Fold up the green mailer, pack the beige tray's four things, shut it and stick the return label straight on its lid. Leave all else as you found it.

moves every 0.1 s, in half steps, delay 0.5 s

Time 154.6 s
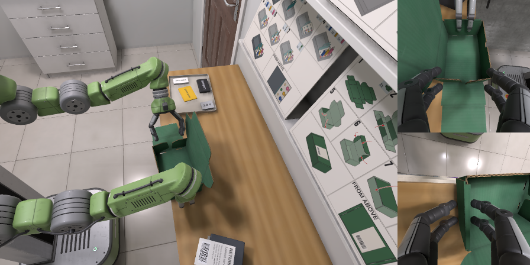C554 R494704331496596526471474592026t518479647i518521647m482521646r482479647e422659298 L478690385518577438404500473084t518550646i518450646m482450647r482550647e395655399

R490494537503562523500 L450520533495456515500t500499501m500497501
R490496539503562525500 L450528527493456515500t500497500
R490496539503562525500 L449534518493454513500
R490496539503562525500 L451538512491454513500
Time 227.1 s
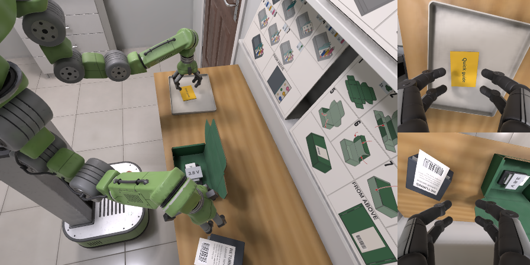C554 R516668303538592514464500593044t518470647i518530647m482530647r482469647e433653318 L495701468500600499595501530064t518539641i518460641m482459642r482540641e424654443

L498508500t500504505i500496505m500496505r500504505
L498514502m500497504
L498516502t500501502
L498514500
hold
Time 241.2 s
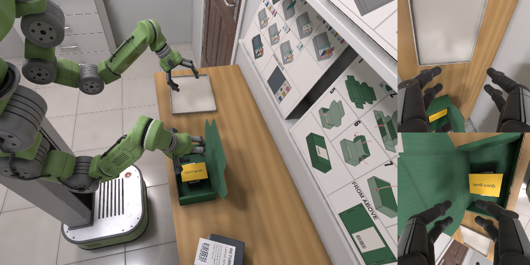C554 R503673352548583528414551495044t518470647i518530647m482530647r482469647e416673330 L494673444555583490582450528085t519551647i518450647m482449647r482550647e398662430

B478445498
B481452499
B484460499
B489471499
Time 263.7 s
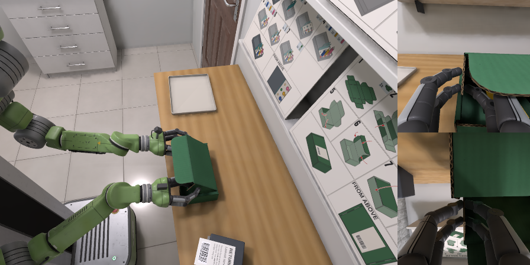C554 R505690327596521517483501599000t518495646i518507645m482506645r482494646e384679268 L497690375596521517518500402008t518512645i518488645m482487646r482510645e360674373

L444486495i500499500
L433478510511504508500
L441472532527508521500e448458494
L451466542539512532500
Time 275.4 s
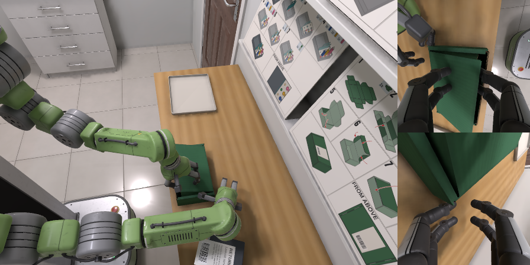C554 R535706332519574564521433571026t518479647i518521646m482521646r482479647e446652282 L496692337525597505405525484046t519530647i518469647m482469646r482530646e408649359

L492504500499502504500t500501500i500502500m500502500r500499500
L486504499t500509500i500493500m500493500r500509500
L482506499t500513500i500489500m500489500r500513500
L484504499t500512500i500490500m500490500r500512500
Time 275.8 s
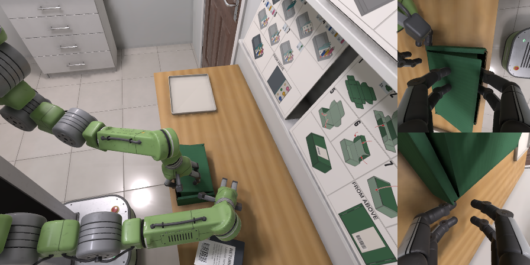C554 R535706332519574564521433571026t518479647i518521646m482521646r482479647e446652282 L496692337522597504404522484047t519531647i518468646m482468646r482531647e410647359

Lt500506500i500492500m500492500
Li500494500m500494500r500503500
Lt500499500i500499500m500499500
Li500501500m500501500
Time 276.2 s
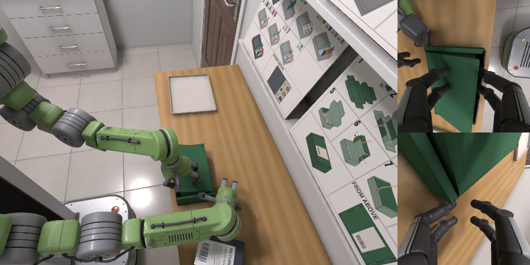C554 R535706332519574564521433571026t518479647i518521646m482521646r482479647e446652282 L495693337522598503404522484055t518535647i518464646m482464646r482535647e410647359

Li500502500m500502500
hold
L496500501
hold
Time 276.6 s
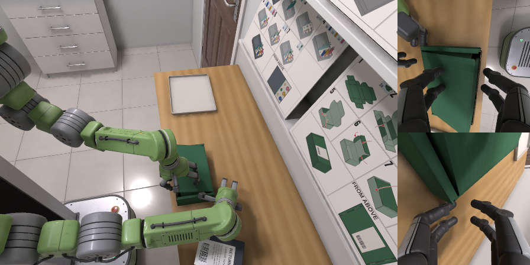C554 R535706332519574564521433571026t518479647i518521646m482521646r482479647e446652282 L493693337521598503403521484072t518544647i518455646m482455646r482544647e409647359

hold
L496504499i500501500
L494510499
L492516500m500501501
L492522500m500502501
L494522501i500503501m500503501
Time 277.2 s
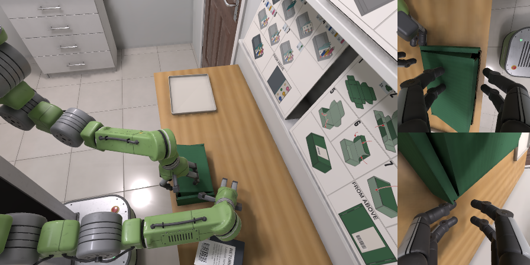C554 R535706332519574564521433571026t518479647i518521646m482521646r482479647e446652282 L493693337520598503403521484071t518543647i518456646m482456646r482543647e409647359

L494520501
L494516501m500503501
L496514501i500503500m500504500
L496510501
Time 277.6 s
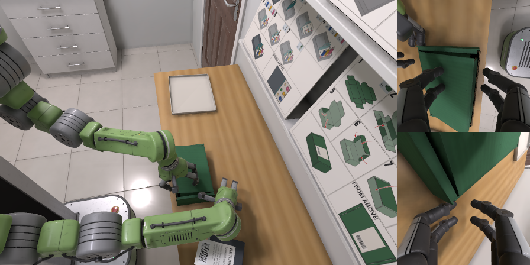C554 R535706332519574564521433571026t518479647i518521646m482521646r482479647e446652282 L492694336521598503404521484072t518543647i518455646m482455646r482543647e408648359

L496508501i500504500
Lm500505500
hold
hold
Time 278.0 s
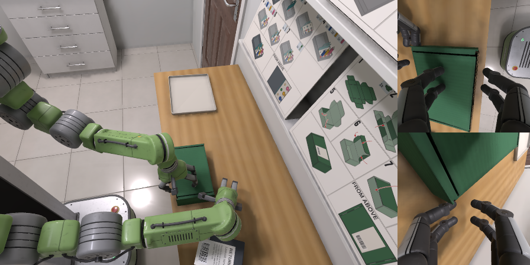C554 R535706332519574564521433571026t518479647i518521646m482521646r482479647e446652282 L492698336521598503404521484071t518543647i518456647m482455647r482543647e407650360

R509480494500514498500r500501500 L496476501i500504500m500505500
R519462485499530496500t500507498i500490497m500490497r500511497 L497448506
R512452482499546494500t500502500i500499500m500499500r500502500 L505430529500496500500i500500499m500501500e515476505
R497450483501558492500t500505498i500493498m500493498r500507497 L510434557498488502500i500498500m500498500
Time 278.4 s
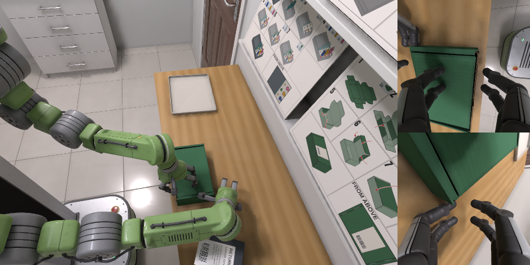C554 R535706332519574564521433571026t518479647i518521646m482521646r482479647e446652282 L492698336521598503404522484071t518543647i518456647m482456647r482543647e406650360

R487450483506562489500t500513495i500483493m500483493r500517492 L515458574492468500500m500497500
R481452480509562485500t500501500i500499500m500499500r500502500 L517484583488448500500
R480456478511560484500t500496502i500506503m500506503r500493503e419534499 L519498585486436499500i500499500
R479462474514560482500i500511505 L519500583486434499500
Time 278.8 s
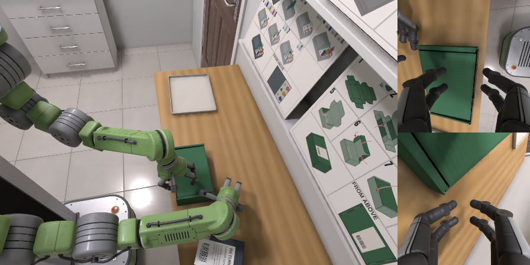C554 R538701330530574560530433568019t518482646i518517645m482517645r482484646e444653282 L492692337521598503404521484067t518543647i518460647m482460647r482543647e407648360

R476470467518560479500 L519500583488434500500
R469476460519556477500 L517498583488436500500
R452486450510546478500 L515500582488436500500
R436494439502538478500 L515500582488436500500
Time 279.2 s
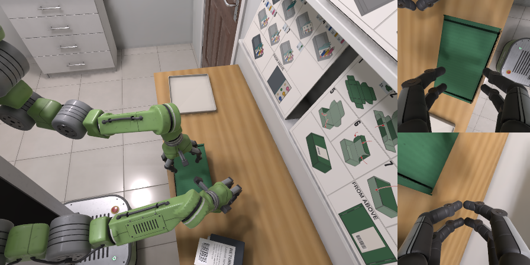C554 R536690325560568543551427545005t518489644i518509643m482509643r482492643e427658282 L495684353520598502412519456069t518543647i518458647m482458647r482543647e409644364

R428500429500534478500 L517500583488436500500
R424502427498534477500 L518498579488438500500
R424502427499536475500 L514498566490446500500
R427502425499536475500 L509500551494460499500
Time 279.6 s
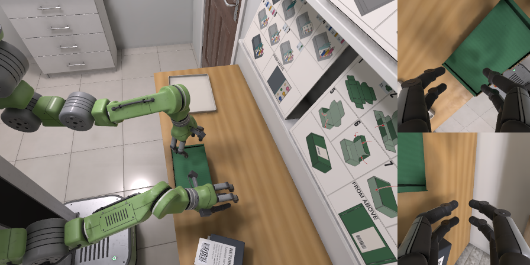C554 R531683316582553520552415514019t518483646i518518647m482518647r482482646e410664280 L500685372518598501444512418070t518543647i518457647m482457647r482543647e413641370

R429510423499532475500 L505498527498478498500
R434522429498528477500 L500498508
R457546449499518486500 L498498500500500500500
R484564468
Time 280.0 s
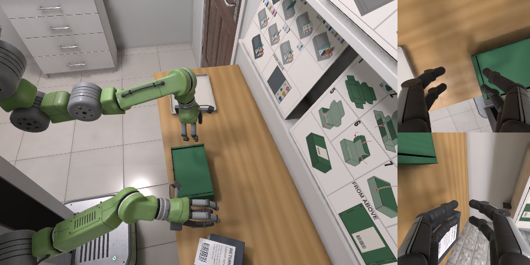C554 R516682301592539498540408502020t518482646i518518647m482518647r482482646e390668274 L504685389517599500487502401070t518543647i518457647m482457647r482543647e417637377

R501562484
R503548494
R500526498
R498508500
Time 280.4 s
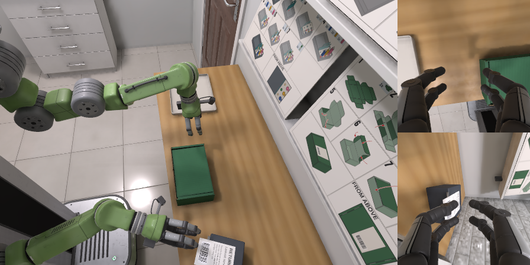C554 R502685285595524479524403495020t518482646i518518647m482518647r482482646e374671266 L505685394517599500502500400070t518543647i518457647m482457647r482543647e419636380

hold
hold
hold
hold
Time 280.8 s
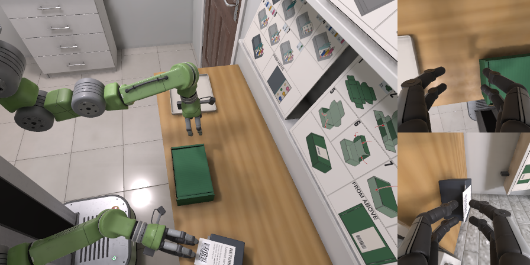C554 R502696282595523477522403495020t518482646i518518647m482518647r482482646e372674266 L505685394517599500501500400070t518543647i518457647m482457647r482543647e419636380

L500500500
hold
hold
hold
R511498496 Lt500494500i500506500m500505500r500495500
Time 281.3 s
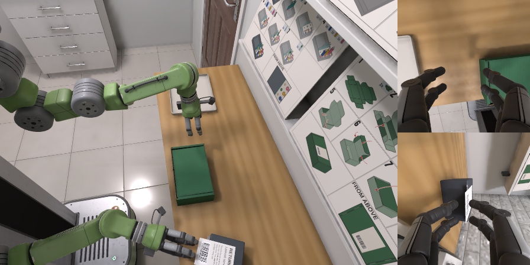C554 R502697282594523477522403495020t518482646i518518647m482518647r482482646e373674266 L505685394517599500501500400070t518543647i518457647m482457647r482543647e419636380

R522498494 Lt500489500i500511500m500511500r500489500
R526498493 Lt500488500i500512500m500512500r500488500
R523500494 Lt500488500i500512500m500512500r500488500
R515498497 Lt500497499i500505499m500505499r500495499
Lt500487497i500518495m500518495r500482495
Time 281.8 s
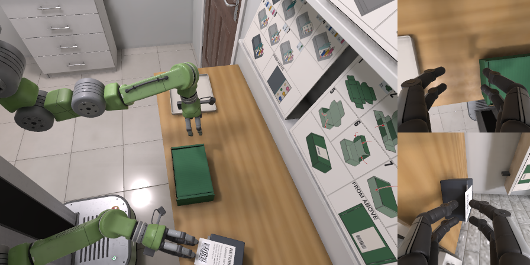C554 R502697282594523477522403495020t518482646i518518647m482518647r482482646e373674266 L505685394517599500501500400070t518543647i518457647m482457647r482543647e419636380

Lt500498500i500503500m500503500r500496500
Lt500492499i500511498m500512498r500489498
Rt500502500i500497500m500497500r500502500 Lt500504501i500495502m500495502r500505502
Rt500504500i500495500m500495500r500504500 Lt500503501
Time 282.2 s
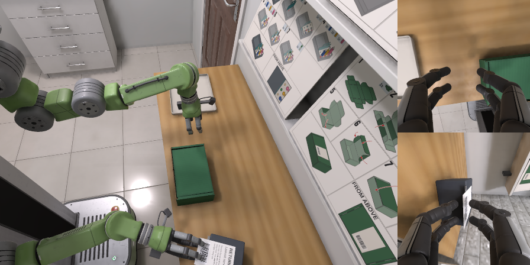C554 R507697281594523477522403495020t518482646i518518647m482518647r482482646e376675269 L505685394517599500501500400046t518530647i518469647m482469647r482532647e419636380

Rm500495500
Rt500504500i500495500m500495500r500504500 Li500497501
Rt500504500i500495500m500495500r500504500
Rt500504500i500495500m500495500r500504500
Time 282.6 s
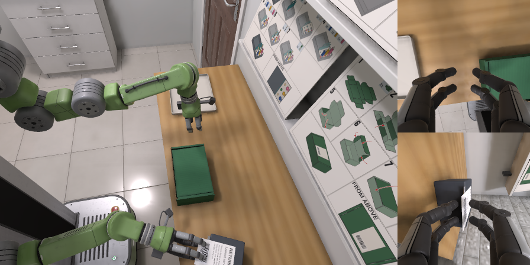C554 R508697281594523477522403495020t518482646i518518647m482518647r482482646e377675269 L505685394517599500501500400029t518523646i518478645m482478645r482522645e419636380

Rt500504500i500495500m500495500r500504500
Rt500504500i500495500m500494500r500504500
Rt500504500i500495500r500504500
Rt500504500i500499499m500499499r500504500
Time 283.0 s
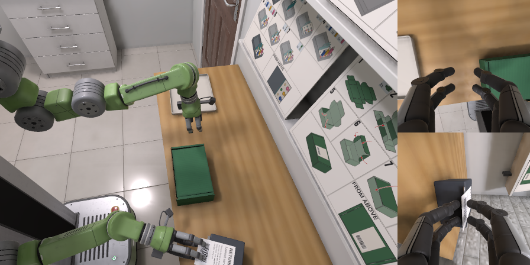C554 R508697281594523477522403495011t518487646i518513647m482513647r482486646e377675269 L505685394517599500501500400035t518526647i518475646m482475646r482526646e419636380

Rt500499500i500500499m500500499r500505500
Rt500506497i500489495m500489495r500509496
Rt500511494i500479490m500478490r500516492
Rt500516491i500473485m500472485r500523486
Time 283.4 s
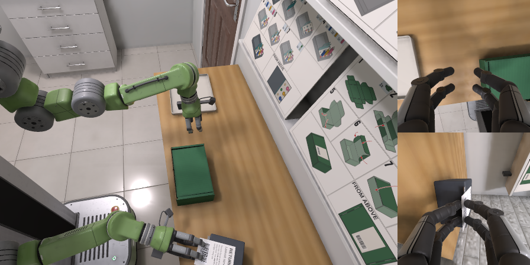C554 R508697281594523477522403495000t518492646i518508647m482508647r482490646e377675269 L505685394517599500501500400036t518526647i518474647m482475646r482526646e419636380

Ri500475486m500475486
Ri500477487
hold
R496494499502500502500i500477487
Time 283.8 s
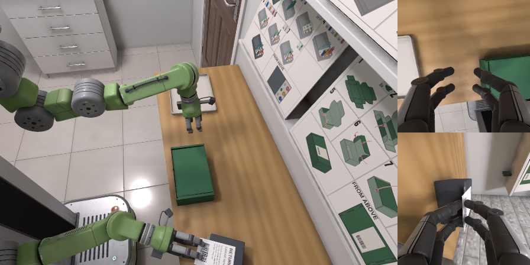C554 R508697281594523477522403495000t518493646i518508647m482508647r482493647e377675269 L505685394517599500501500400036t518526647i518474647m482475646r482526646e419636380

R496484497502500509500
R498474498503500515500 Le504518501
R498464500505500519500
R495448503504496513500
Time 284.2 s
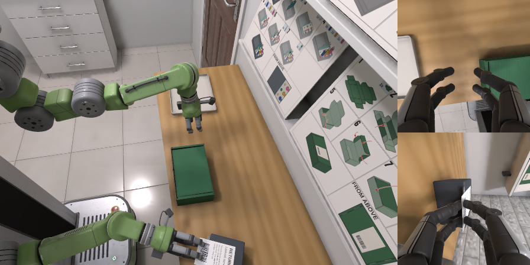C554 R508697281595523477522403495000t518494646i518505646m482505646r482494646e377675269 L505685394517599500501500400036t518526647i518474647m482475646r482526646e419636380

R496438511501490504500
R491444537500488502500
R486454563500486500500
R482474582500486500500
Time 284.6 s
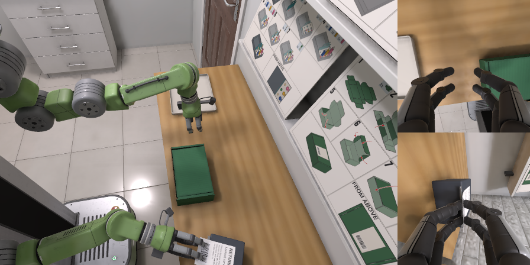C554 R508694281593528477528404493000t518494645i518505646m482505646r482494646e377673269 L505685394517599500501500400036t518526647i518474647m482475646r482526646e420637380

R481494588500486500500
R481502592500484500500
R481502592500484500500
R481502592500484500500
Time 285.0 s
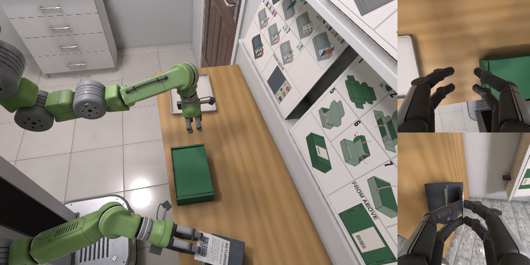C554 R508684283592534482534406494000t518494645i518505646m482505646r482494646e377669269 L505685394517599500501500400036t518526647i518474647m482475646r482526646e420638380

R481502592502484500500
R479504592502484500500
R479502592500484500500r500521488
R481502588500484500500
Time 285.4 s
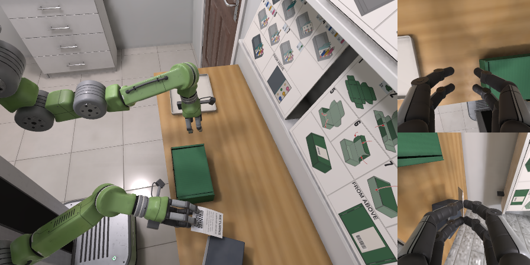C554 R504680304594535493535406498000t518494645i518505646m482505646r482494646e380669267 L505685394517599500501500400036t518526647i518474647m482475646r482526646e420638380

R482502582500486500500
R486500564502488500500
R489500547502490500500
R493500525
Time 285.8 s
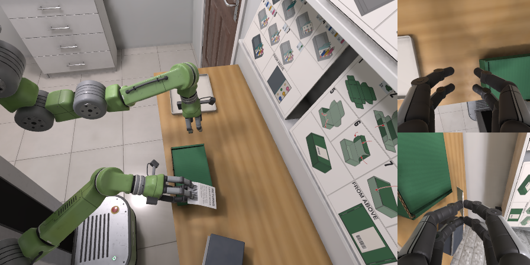C554 R500681321594535502535406501000t518494645i518505646m482505646r482494646e386670269 L505685394517599500501500400036t518526647i518474647m482475646r482526646e420638380

hold
hold
hold
hold
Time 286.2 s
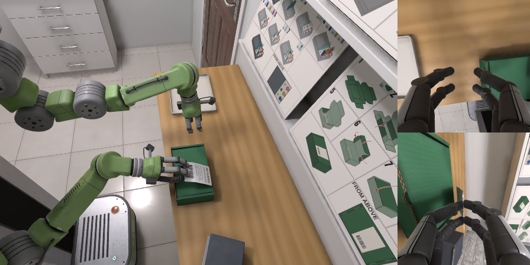C554 R496681342593534512534406505000t518494645i518505646m482505646r482494646e391671273 L505685394517599500501500400036t518526647i518474647m482475646r482526646e420638380

hold
R498498498
hold
hold
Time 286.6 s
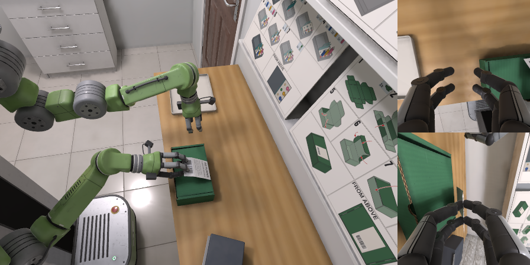C554 R495681345593534515534406505000t518494645i518505646m482505646r482494646e392671274 L505685394517599500501500400036t518526647i518474647m482475646r482526646e420638380

R498500498
hold
R498502498 L499498494
R494512499 L502498466499496508500
R490526498 L508496434499492516500
R491530496499500504500 L514496405498490524500
R491530496499500508500e498494498 L516496385497488528500e567474458
R490528498498500510500 L515494379497486528500
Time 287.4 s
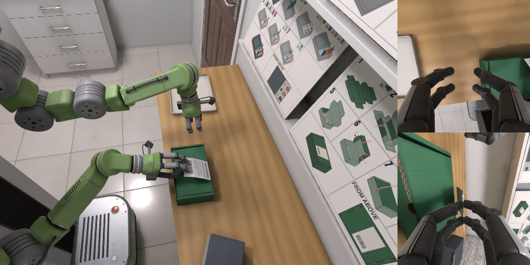C554 R495682345593534515534406505000t518494645i518505646m482505646r482494646e392671274 L505685394517599500501500400036t518526647i518474647m482475646r482526646e420638380

R492526499498500512500 L514496385499488526500
R494516499 L510504392499492518500
L507518400499496508500
L500532433500498502500
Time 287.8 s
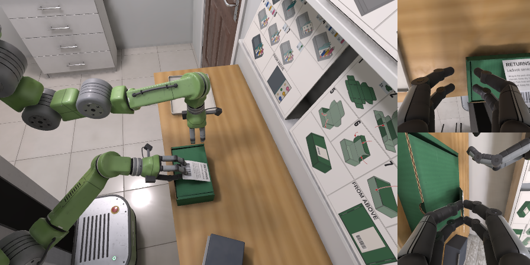C554 R494687344592536514536407506000t518494645i518505646m482505646r482494646e391672273 L507685378503600499508499400036t518526647i518474647m482475646r482526646e426632376

L494542466
L494540489
Rt501514493i500476486m500476486r500520489 L498530500
L500520502
